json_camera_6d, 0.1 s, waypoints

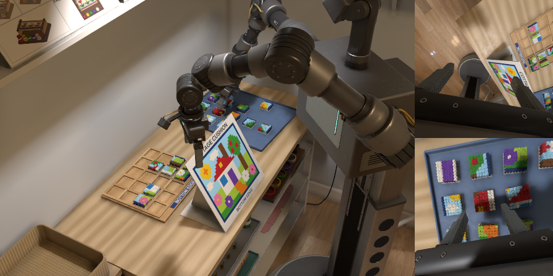R 73 -166 2250, -28 63 72, 50 -55 67, 65. L -41 38 1411, 3 79 61, -29 -58 76, 110. Base. Camera 1330, -3 -79 -61
{"right": {"position": [0.073, -0.166, 2.250], "rotation": [-0.820, -0.550, 0.159, 0.497, -0.546, 0.674], "gripper": 0.065}, "left": {"position": [-0.041, 0.038, 1.411], "rotation": [-0.957, 0.201, -0.210, -0.289, -0.581, 0.761], "gripper": 0.110}, "base": [0.000, 0.000, 0.000]}

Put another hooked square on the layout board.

{"right": {"position": [0.098, -0.199, 2.307], "rotation": [-0.807, -0.576, 0.129, 0.497, -0.547, 0.674], "gripper": 0.065}, "left": {"position": [-0.042, 0.038, 1.411], "rotation": [-0.957, 0.200, -0.210, -0.289, -0.582, 0.761], "gripper": 0.110}, "base": [0.000, 0.000, -0.001]}
